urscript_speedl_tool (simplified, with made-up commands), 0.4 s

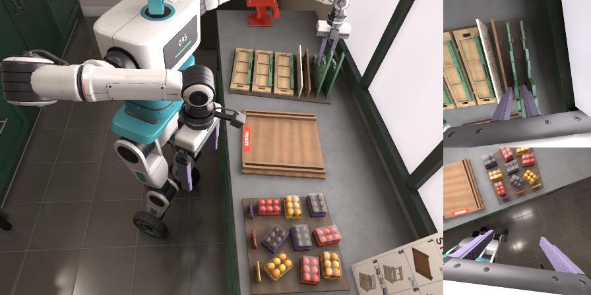R -29 664 459, 0 100 0, -43 0 -90, 128. L 475 855 1153, -1 99 -12, 99 0 -12, 26. Base. Camera 1816, 3 79 61, 100 -4 0

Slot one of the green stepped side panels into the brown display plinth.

right: speedl(in_tool([0.000, 0.000, 0.000, 0.00, 0.00, 0.00]), a=5)
right: rq_move(0)
left: speedl(in_tool([0.006, -0.001, 0.051, 0.00, 0.00, 0.00]), a=5)
left: rq_move(203)
set_base([0.000, 0.000, 0.000])
